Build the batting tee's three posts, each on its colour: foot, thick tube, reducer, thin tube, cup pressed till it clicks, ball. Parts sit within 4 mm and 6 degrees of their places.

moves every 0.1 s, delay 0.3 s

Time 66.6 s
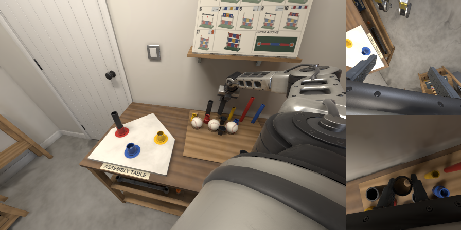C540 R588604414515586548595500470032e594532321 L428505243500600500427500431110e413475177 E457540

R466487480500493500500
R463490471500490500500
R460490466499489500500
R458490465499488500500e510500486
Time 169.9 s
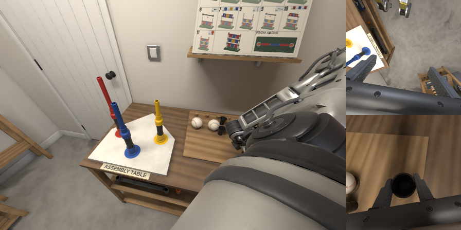C540 R596621330562578511517500401044e600518313 L428505243500600500427500431110e413475177 E457540

R485488512500494500500
R474483521500489500500
R465481528500485500500
R460479531500483500500
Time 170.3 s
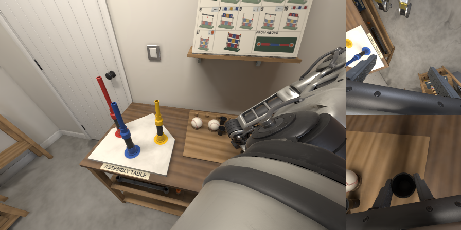C540 R594620331561578512520500402044e600517313 L428505243500600500427500431110e413475177 E457540

R458478532500483500500
R457478532500483500500
R457478532500482500500
R457478531501482500500
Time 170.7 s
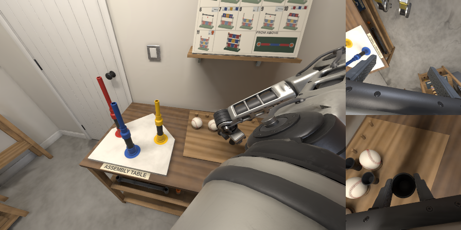C540 R577610345557578527543500410044e599520315 L428505243500600500427500431110e413475177 E457540

R457477530501482500500
R457476530500482500500
R456476529500482500500
R456475528501482500500
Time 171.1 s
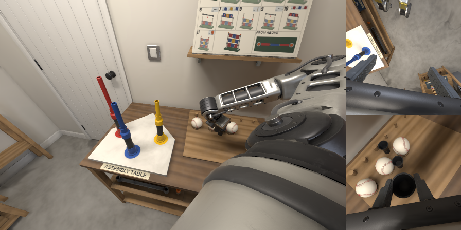C540 R561601356549578539563500422044e597525318 L428505243500600500427500431110e413475177 E457540

R455474526501482500500
R455473524500482500500
R455472522500482500500
R455469517500481500500e479509514
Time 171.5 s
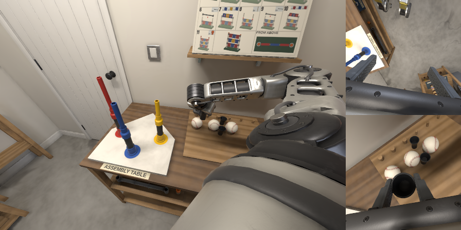C540 R542591368537578551581500441044e592533323 L428505243500600500427500431110e413475177 E457540

R455467512500481500500e478505514
R454467507501482501500
R452470503501482500500
R450472501500482500500
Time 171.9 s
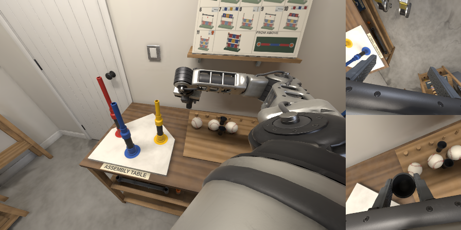C540 R520576377520578559595500469044e580540331 L428505243500600500427500431110e413475177 E457540

R448474500500483500500
R447476500500483501500
R447478500500482500500
R447478500500482500500
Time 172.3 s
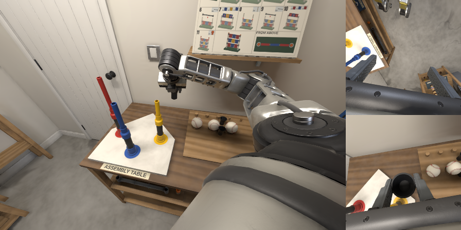C540 R502565378506578562600500491044e570542336 L428505243500600500427500431110e413475177 E457540

R446479500501482501500
R445479500501482501500
R446480500500482500500
R446480499500483500500
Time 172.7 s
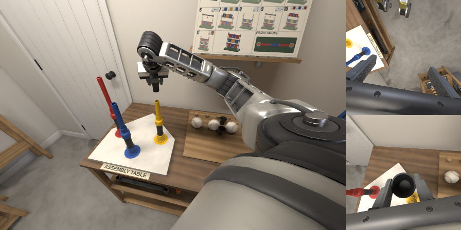C540 R479555378490578562599500517044e553542341 L428505243500600500427500431110e413475177 E457540

R446481499500483501500
R446481499500482501500
R446481499500482501500
R446481499501483501500
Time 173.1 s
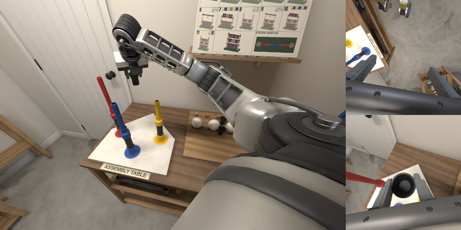C540 R456547377474578557591500542044e536538342 L428505243500600500427500431110e413475177 E457540

R447482499501483501500
R454485499500485500500
R464489499500488500500
R477499500500493501500
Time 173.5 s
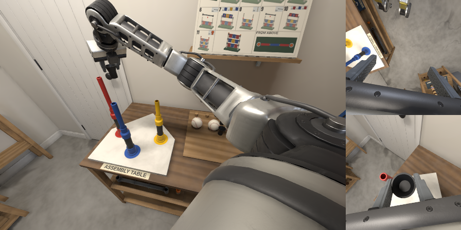C540 R433539377460578548577500564044e519532339 L428505243500600500427500431110e413475177 E457540

R488507500500496501500
R496507501
R499503501
hold
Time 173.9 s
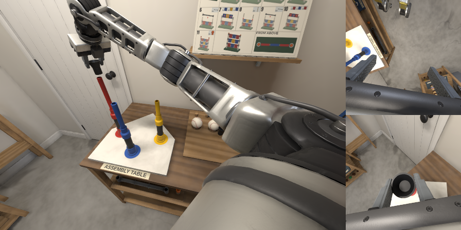C540 R419537376453578541566500575044e506526333 L428505243500600500427500431110e413475177 E457540

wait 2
R500502498
R500503496
R500505497501500500500
R500505499
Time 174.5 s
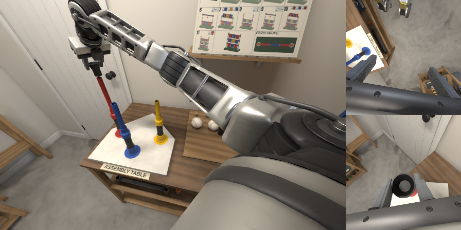C540 R418537376453578541566500575044e506526333 L428505243500600500427500431110e413475177 E457540

R500506500
R500505500
R500505500
R500505500
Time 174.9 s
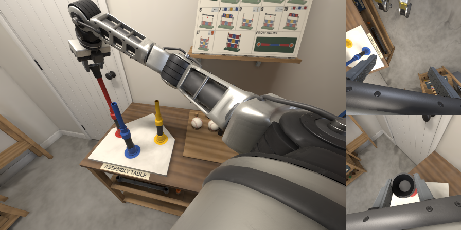C540 R418539375453577542566500575044e507528334 L428505243500600500427500431110e413475177 E457540

R500506500
R500506500
R500506500
R500505501
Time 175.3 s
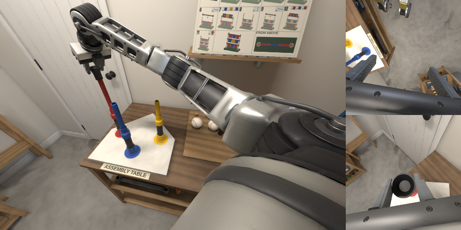C540 R418541375453577542566500575044e507529334 L428505243500600500427500431110e413475177 E457540

R500505501
R500505500
R500504500
R500504500
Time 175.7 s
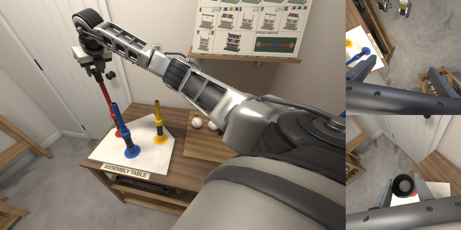C540 R418544375453577542566500575044e508531334 L428505243500600500427500431110e413475177 E457540

hold
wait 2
R500506501
R500508501
R499510501
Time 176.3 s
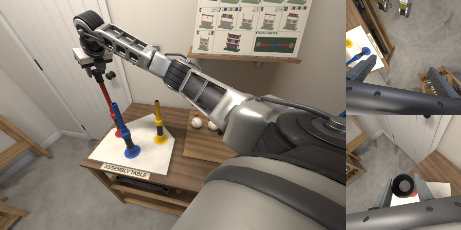C540 R418545375452577542566500575044e508531334 L428505243500600500427500431110e413475178 E457540

R499512501
R499515501
R499517502
R499519502
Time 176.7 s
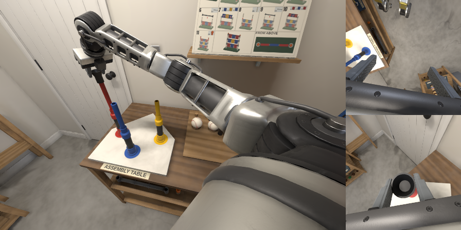C540 R418545376452577542566500575044e508532335 L428505243500600500427500431110e413475178 E457540

R499521502
R499523503
R499525503
R498502503500500500500
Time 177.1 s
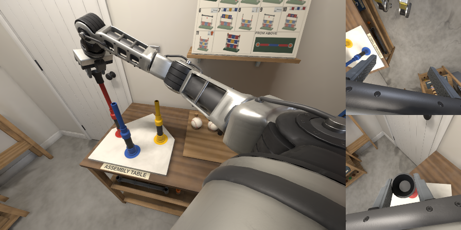C540 R418545376451576543566500575044e508532335 L427505243500600500427500431110e412475178 E457540

hold
hold
hold
hold
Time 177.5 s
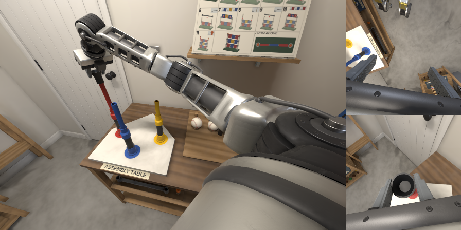C540 R418545376450575543566500575044e509533335 L427505243500600500427500431110e413475178 E457540

hold
R500501501500500500500
hold
hold
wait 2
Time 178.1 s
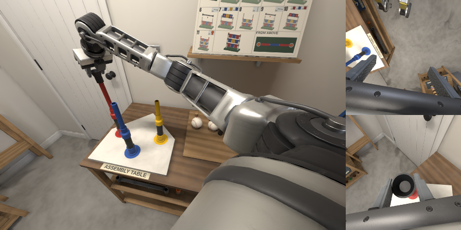C540 R418545376450575543566501575044e509532335 L428505243500600500427500431110e413475177 E457540

R500500500
hold
hold
hold
R500500501500500500522
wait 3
R501495498
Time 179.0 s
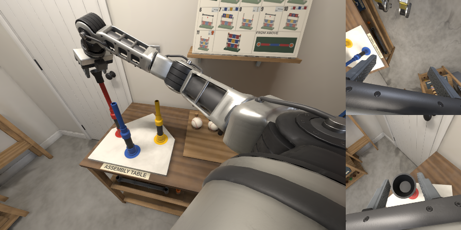C540 R418545376450575543566501575066e509532335 L428505243500600500427500431110e413475177 E457540

R504483495500500499500
R507470494
R509461495500501499500
R515464496500502499500
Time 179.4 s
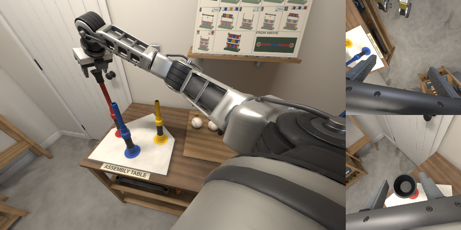C540 R418542375450575543566500575066e509531335 L428505243500600500427500431110e413475177 E457540

R526480495499504499500
R538498494498506498500
R547513493498507498500
R551522491497508498500
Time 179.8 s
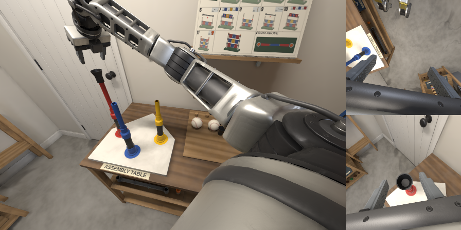C540 R425528373453576544568500573066e512524336 L428505243500600500427500431110e413475178 E457540

R553525491497508498500
R553525491497508497500
R553525492497509497500
R552526492497509497500
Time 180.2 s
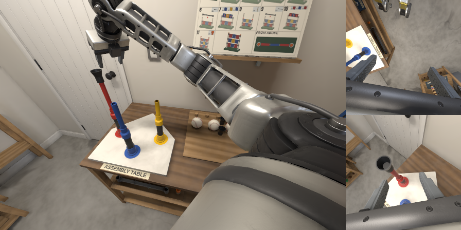C540 R443534370459578547575500566066e524529340 L428505243500600500427500431110e413475177 E457540

R552526492496508498500
R553527492496508498500
R553527493497509498500
R552527494497509498500
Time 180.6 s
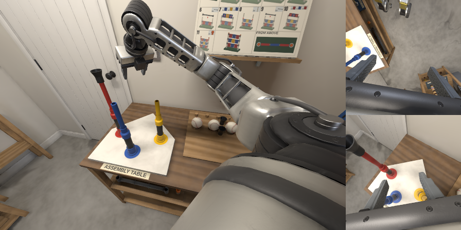C540 R468546366468582548583500556066e548538342 L428505243500600500427500431110e413475177 E457540

R552527495496509498500
R551527496496508498500
R551528497496508498500
R550530498497509498500
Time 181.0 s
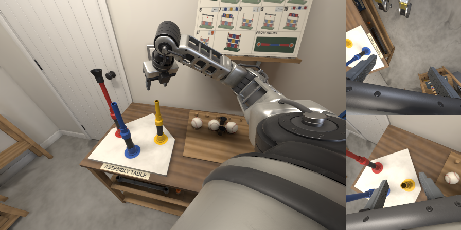C540 R488556364475584548589500546066e564539338 L428505243500600500427500431110e413475177 E457540

R549531501497509498500
R547533504496508499500
R544535509496508499500
R542536514497509499500
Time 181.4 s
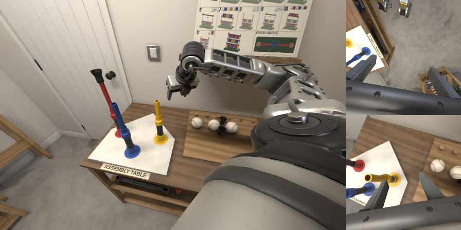C540 R509568363483587547594500534066e586534328 L427505243500600500427500431110e413475177 E457540

R540536518497509499500
R541534520497508499500
R542532521497508499500
R543531522497508499500
